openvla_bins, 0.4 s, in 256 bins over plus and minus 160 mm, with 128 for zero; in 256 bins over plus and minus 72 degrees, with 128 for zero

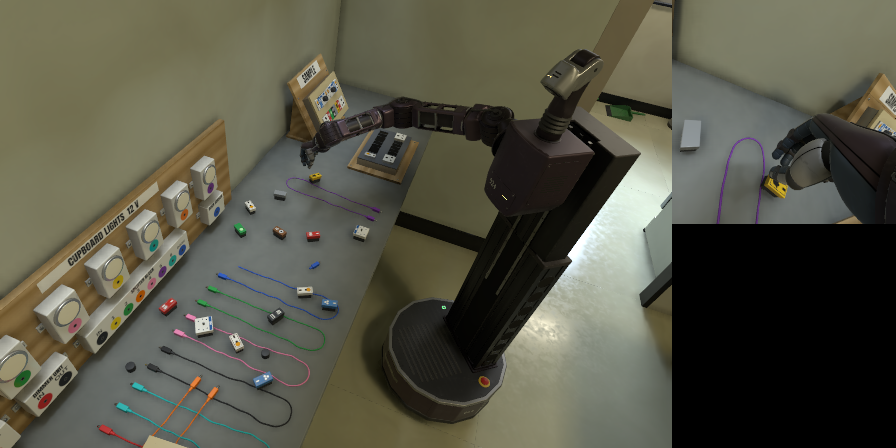R -101 -213 1508, -10 71 70, -59 -61 53, 7, tips 12 30 105, 20 49 105, 5 49 105, -8 34 55, -18 33 50. Base. Camera 1026, 10 -71 -70

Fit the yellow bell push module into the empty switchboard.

133 124 137 132 102 102 171 128 108 128 128 147 128 128 148 128 128 128 128 128 128 128 128 128 128
